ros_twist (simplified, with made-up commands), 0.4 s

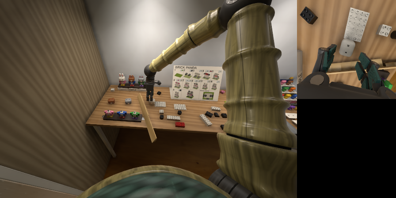R 746 -219 839, -1 0 -100, -92 39 0, 66. Base. Head -16 41. Camera 132 -25 1377, 72 -21 -66, -28 -96 0

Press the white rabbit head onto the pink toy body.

twist: {linear: {x: 0.003, y: -0.001, z: -0.002}, angular: {x: 0.01, y: 0.00, z: 0.00}}
gripper: {position: 0.066}
cmd_vel: {linear: {x: 0.000, y: 0.000}, angular: {z: 0.000}}
head: {pan: 0.00, tilt: 0.00}
